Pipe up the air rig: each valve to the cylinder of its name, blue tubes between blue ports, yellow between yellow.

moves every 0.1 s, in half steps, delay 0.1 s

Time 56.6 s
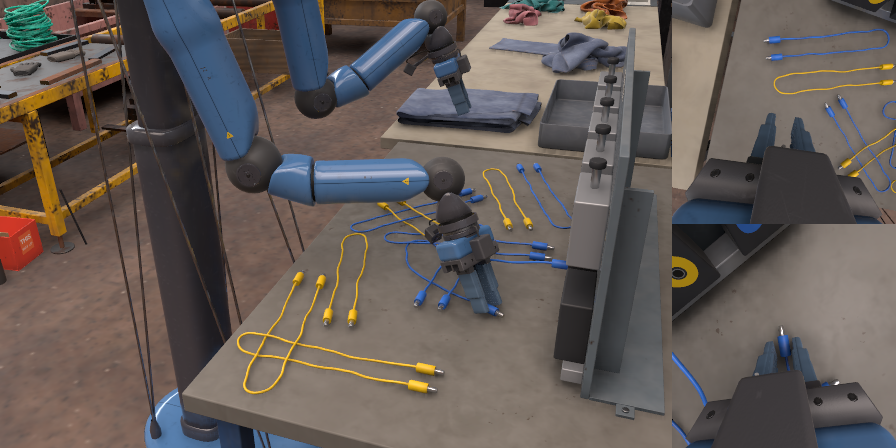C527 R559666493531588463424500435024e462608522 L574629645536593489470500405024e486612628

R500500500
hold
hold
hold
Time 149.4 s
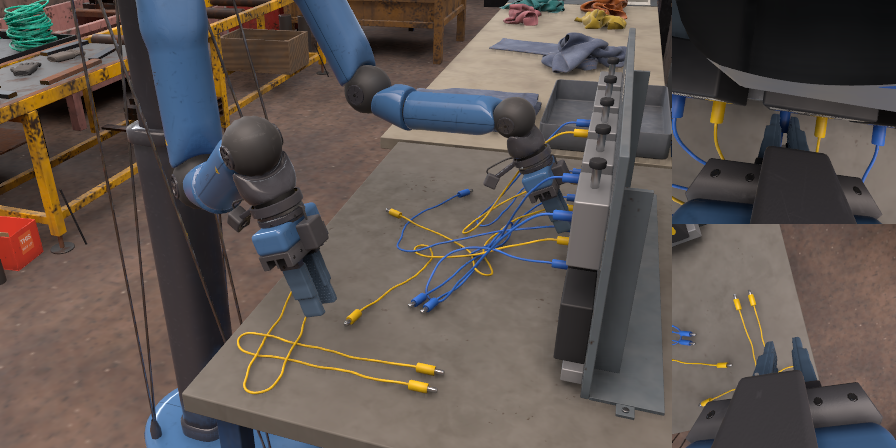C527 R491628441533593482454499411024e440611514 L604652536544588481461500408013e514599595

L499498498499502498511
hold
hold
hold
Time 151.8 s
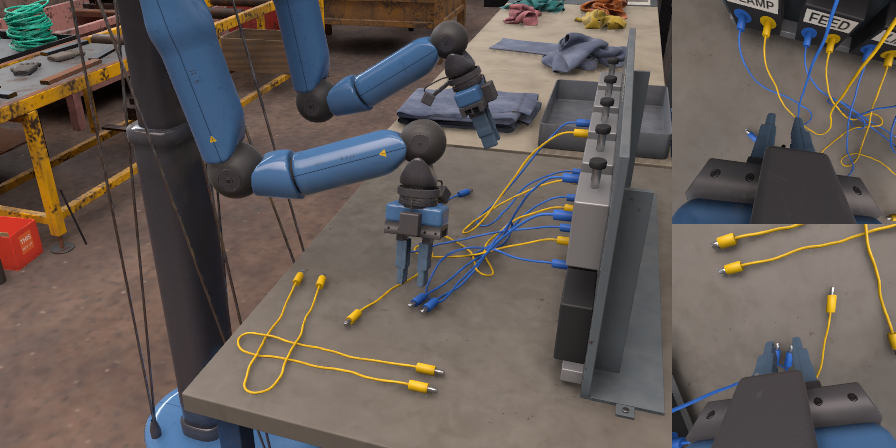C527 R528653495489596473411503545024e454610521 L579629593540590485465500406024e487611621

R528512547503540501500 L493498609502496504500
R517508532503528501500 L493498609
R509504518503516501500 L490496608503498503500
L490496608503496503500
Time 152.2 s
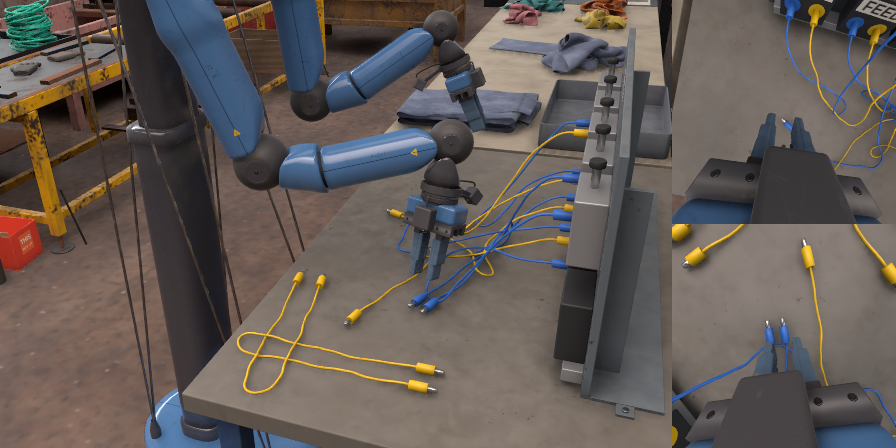C527 R533656504480596478426500568024e465607522 L577629617538591486467499405024e484612624

L491498605502496504500
L492498596502498504500
L494498576
L497500551503498501500
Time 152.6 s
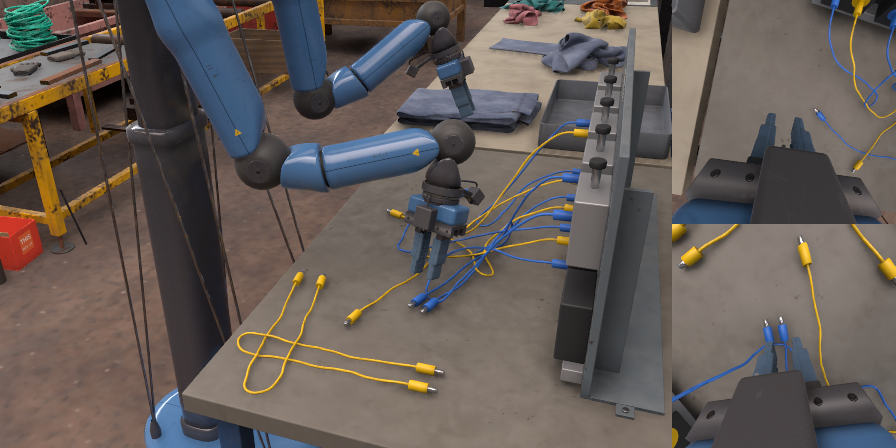C527 R533656504480596479427500568024e466607522 L575628639536592488469499405024e486612627

L499500529
L500498511
hold
hold
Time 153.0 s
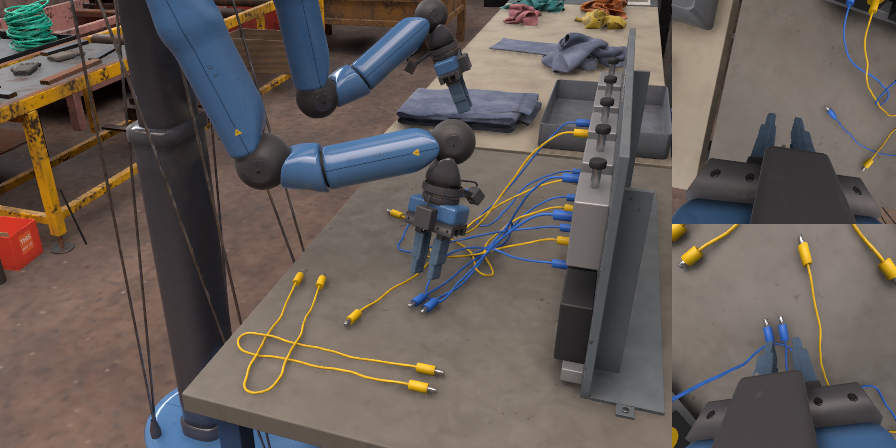C527 R533656504480596479427500568024e466607522 L575628645536593489470500405024e487611628

hold
R497508497493500505495
R493518494487502512500
R490528491483502516500
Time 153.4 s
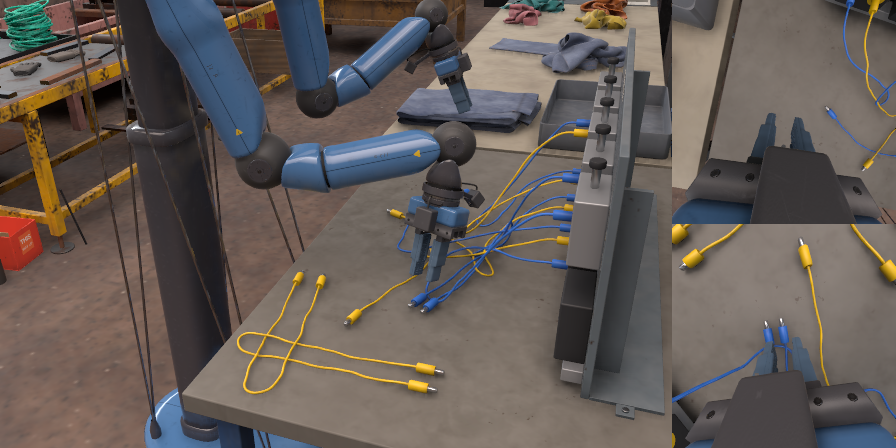C527 R533657504477594476427500568024e466607522 L575628645536593489470500405024e487611628

R487536490481502517500
R493534492487500512500
R497528497494500507500
R498518501
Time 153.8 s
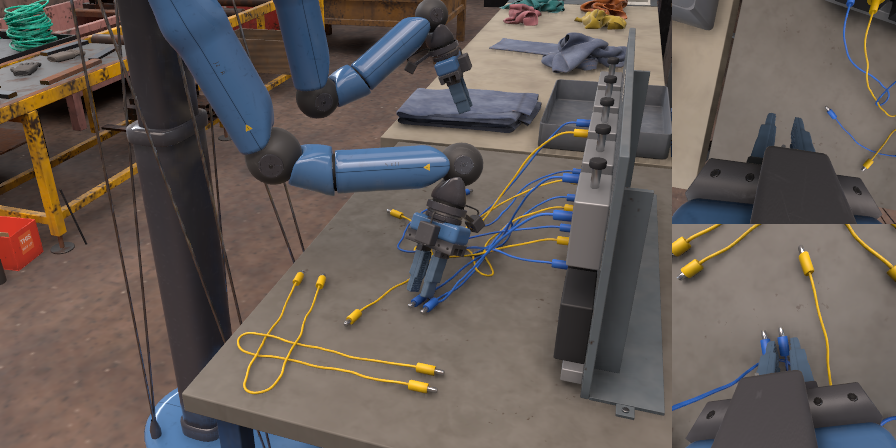C527 R531664502467588466428500569019e470605524 L575628645536593489470500405024e487611628

R502508504499500498481
hold
hold
hold
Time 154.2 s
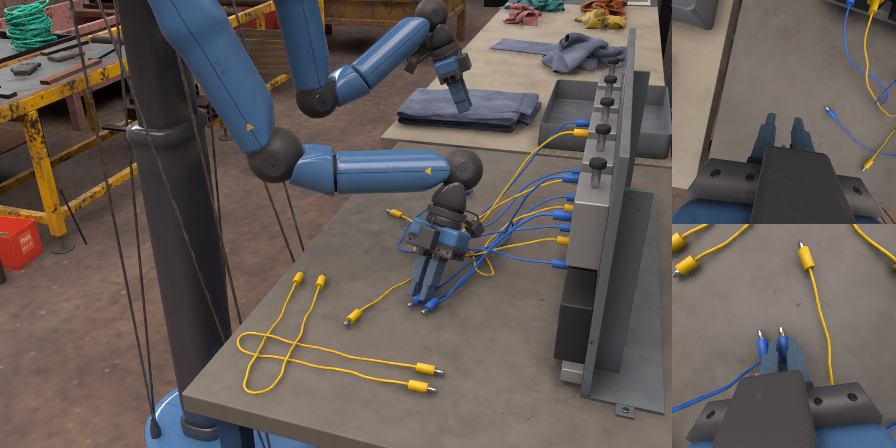C527 R531666502467588465428501569014e471605524 L575628645536593489470500405024e487611628

hold
R503492501504500498500
R504484505505498496500
R510470509504494494500
R521460513504486494500
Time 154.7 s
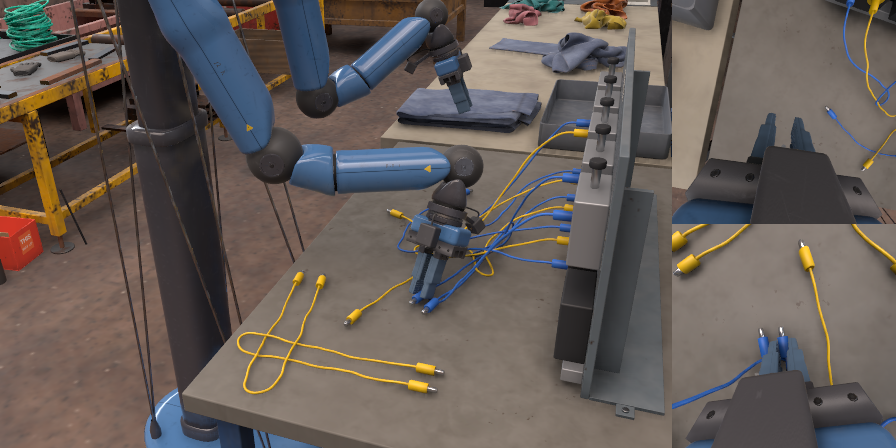C527 R532665503469589467428500569014e470605524 L575628645536593489470500405024e487611628

R534454521503470492500
R544452527501458493500
R552450533500450494500
R558446537498444494500
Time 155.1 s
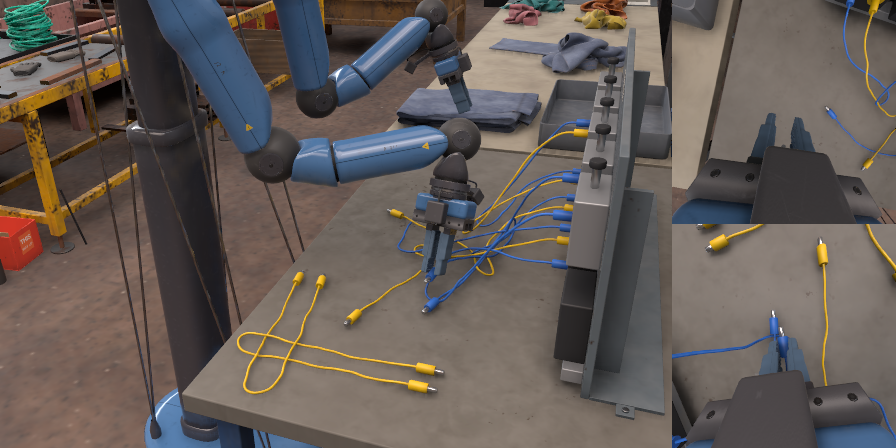C527 R539655507481591464415503552014e470605526 L575628645536593489470500405024e487611628

R559440543498442496500
R558434546497444499500
R559428549496444502500
R559422549496444502500
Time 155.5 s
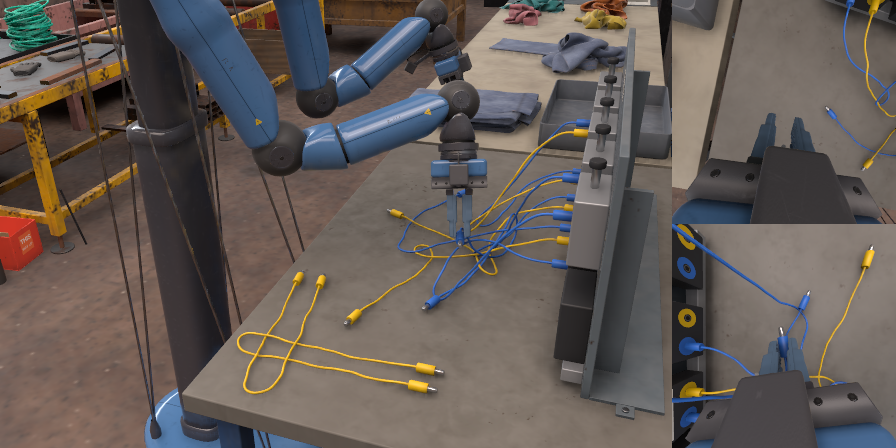C527 R552641516501591458401506511014e473604530 L575628645536593489470500405024e487611628

R557422550496446502500
R556422553494446502500
R557420554494446502500
R556420553494446500500
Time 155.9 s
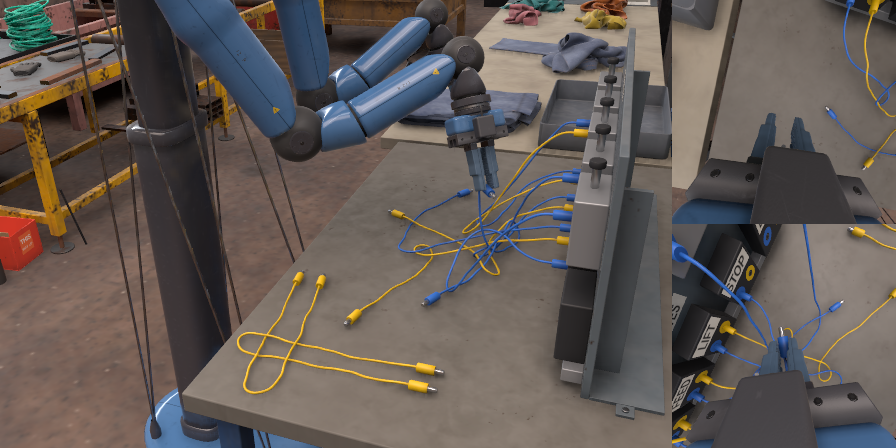C527 R566622529520589459407504463014e484597537 L575628645536593489470500405024e487611628

R556424553496446500500
R556432548496446500500
R558456537496446500500
R559486523495446498500
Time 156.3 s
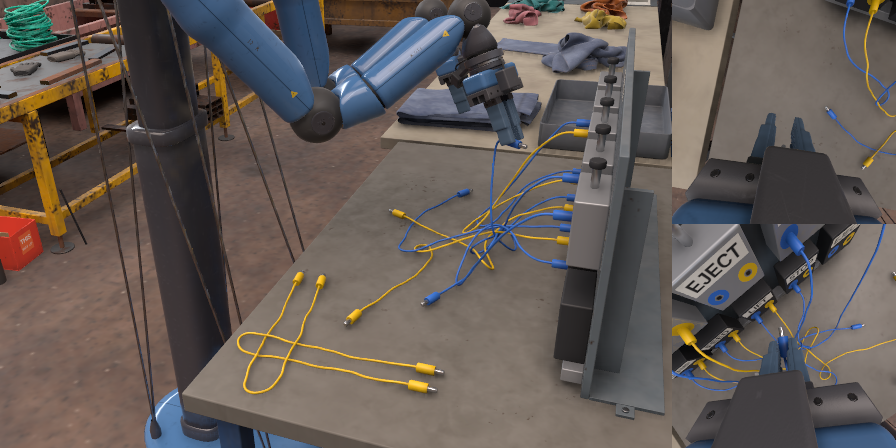C527 R578607540533588466426502432014e490592540 L575628645536593489470500405024e487611628

R561516505497452497500
R556534490499460498500
R551530483501472497500
R544520482501486497500
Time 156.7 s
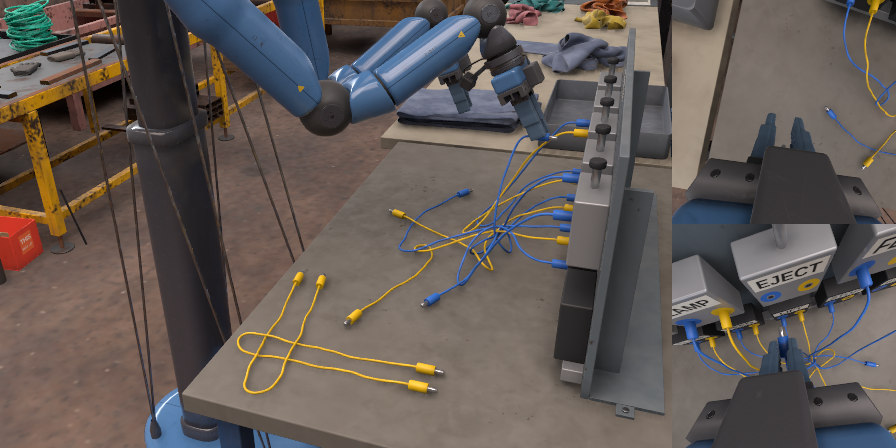C527 R591609542544587478456500410014e493590538 L575628645536593489470500405024e487611628

R531510485500494500500
R517502493500498500500
R507498497
hold
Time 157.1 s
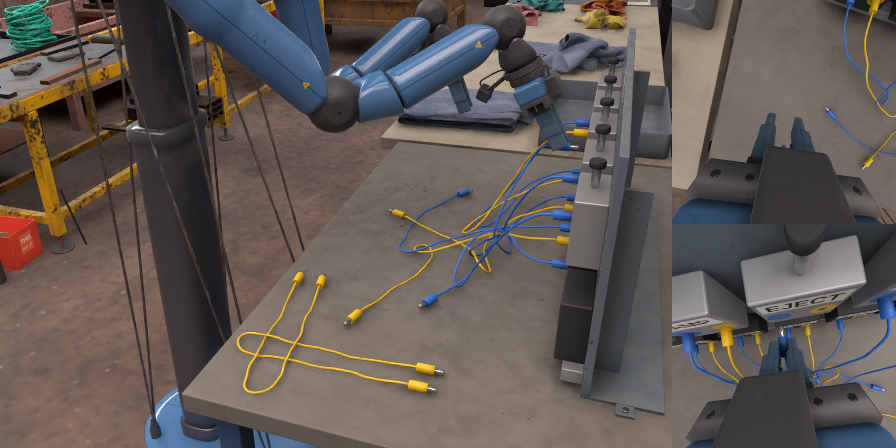C527 R598612539546587481462500407014e497587536 L575628645536593489470500405024e487611628

hold
hold
hold
R506498498501500502500
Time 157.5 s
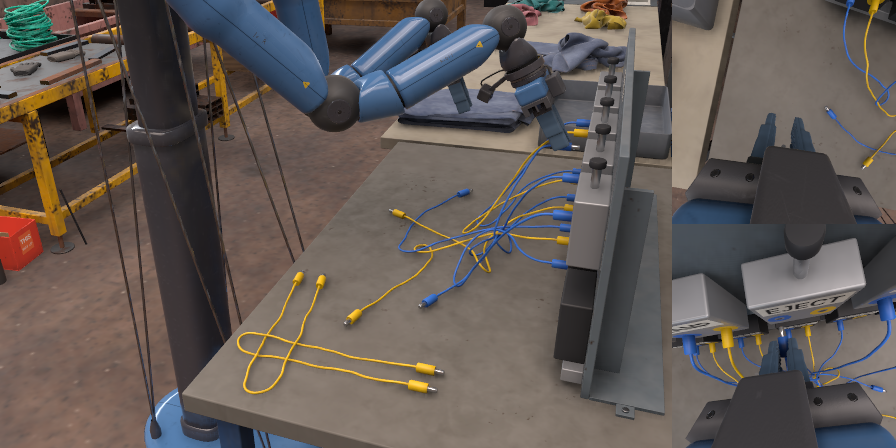C527 R598612539547586481462500407014e497587536 L575628645536593489470500405024e487611628

R511498495502500504500
R513498495
R511498495
R509498496
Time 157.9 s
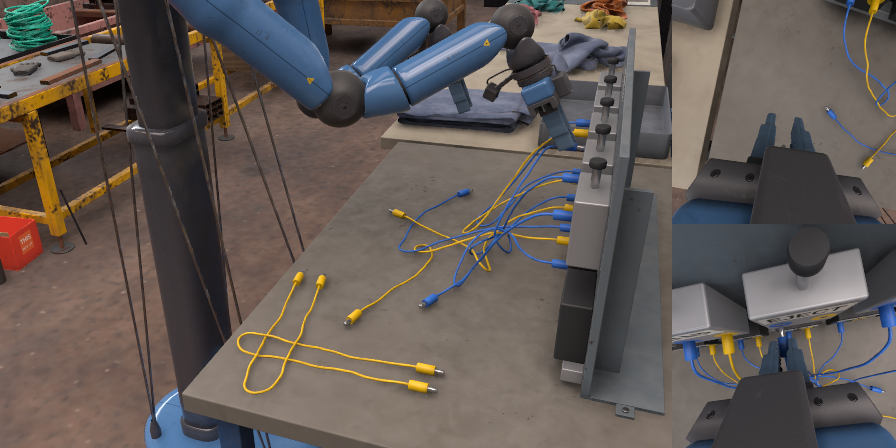C527 R601611538545587482462500407014e500585535 L575628645536593489470500405024e487611628

R511500495
R513498495
R517498493
R522498491
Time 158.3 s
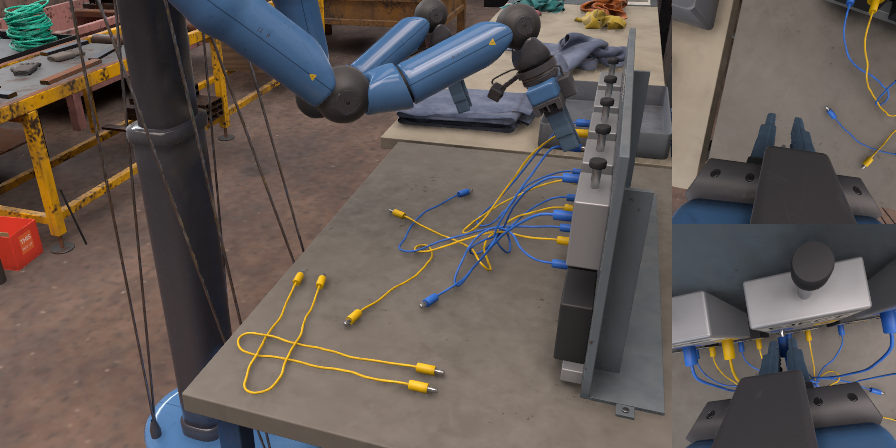C527 R603612537544588482462500407014e502582535 L574628645536593489470500405024e487611628

R523498488
R529498486
R533498484
hold
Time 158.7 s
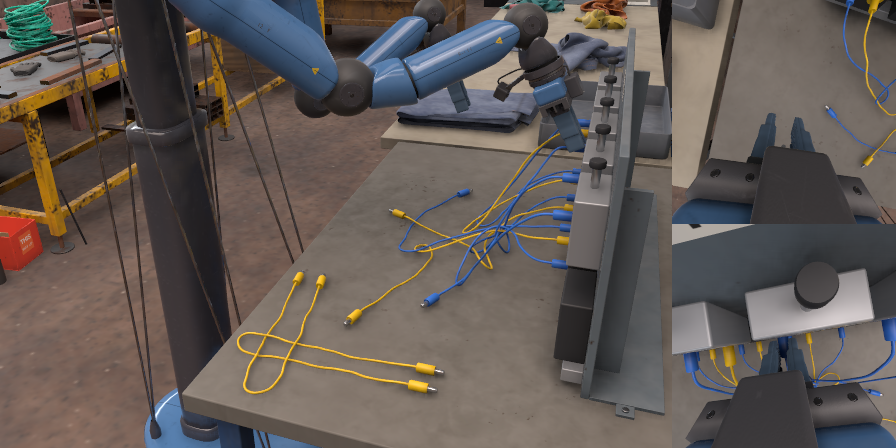C527 R605612536543589483462500407014e504580535 L574628645536592489470500405024e487611628

hold
R519496492
R509496496
R504496498
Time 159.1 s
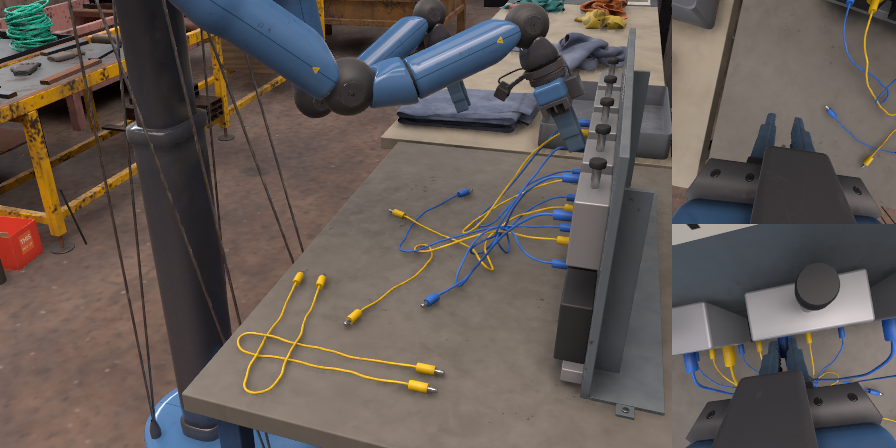C527 R605612536543589482462500407014e504580535 L574628645536592489470500405024e487611628

R498496501
R497498499
hold
hold
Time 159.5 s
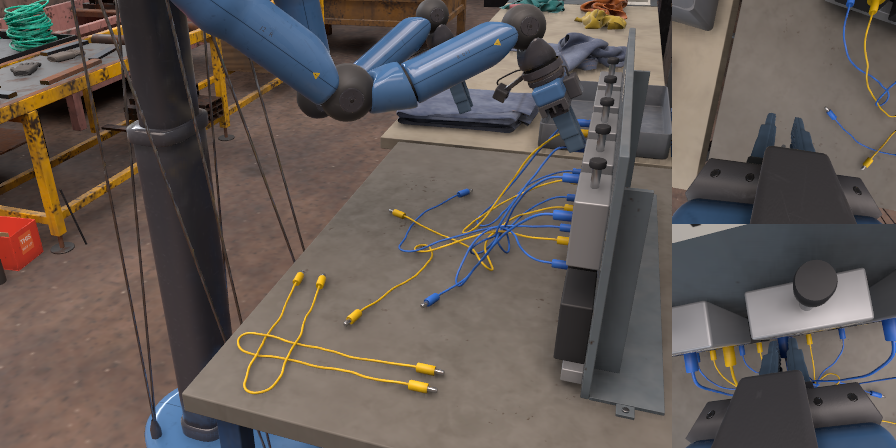C527 R605612536545588482462500407014e502582535 L575628645536593489470500405024e487611628

R498498501500500500511
hold
hold
hold
hold
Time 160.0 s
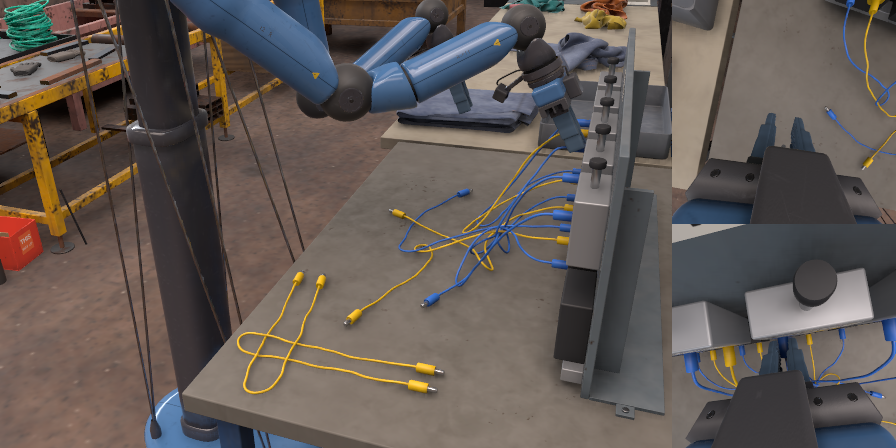C527 R605612536545588482462500407017e502582535 L575628645536593489470500405024e487611628

hold
R496496500
R490494502
R478486509500502500500
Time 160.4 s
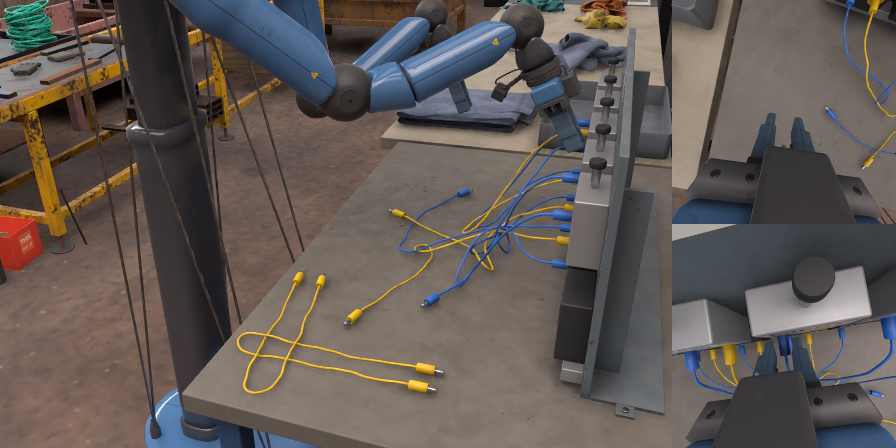C527 R604611536545588482462500407025e502582535 L575628645536593489470500405024e487611628

R463474515500508500500
R447468513503516501500
R435470505504528500500
R423482491507538501500
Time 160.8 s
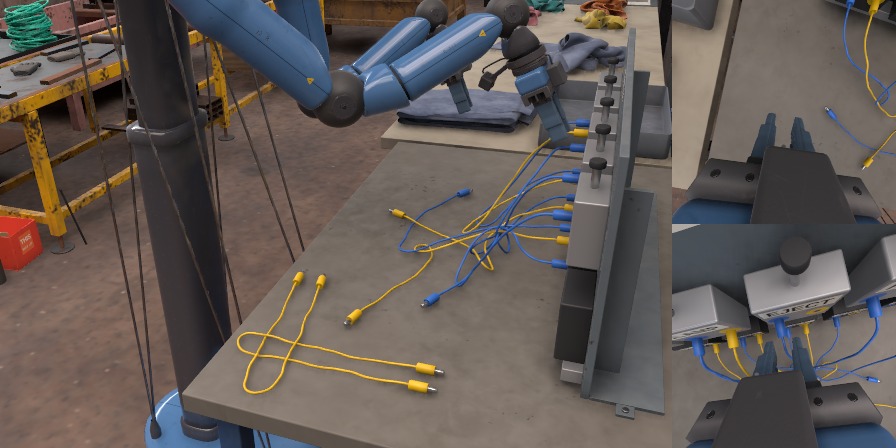C527 R596606539544588480457501410025e498586537 L575628645536593489470500405024e487611628

R414500475510544503500
R415522461512546504500
R418542454514550503500
R423558449514552503500
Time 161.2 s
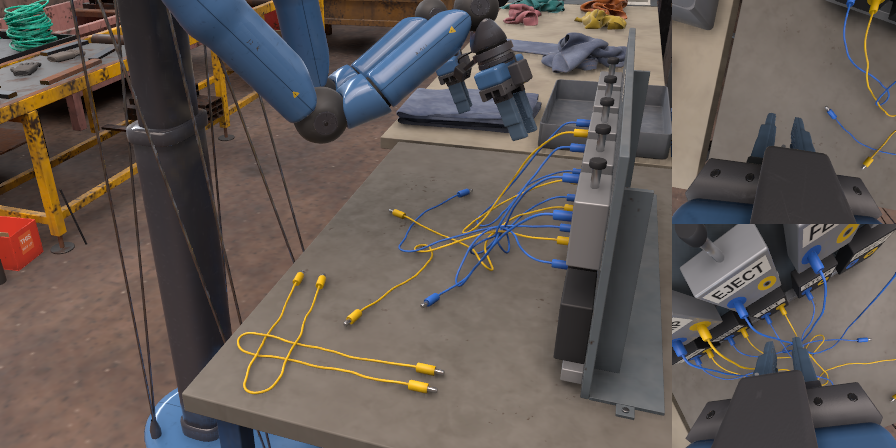C527 R578606534536590474431507428025e490593536 L575628645536593489470500405024e487611628

R429568449514552503500
R438572450514552503500
R443576450514554503500
R443574450513554501500
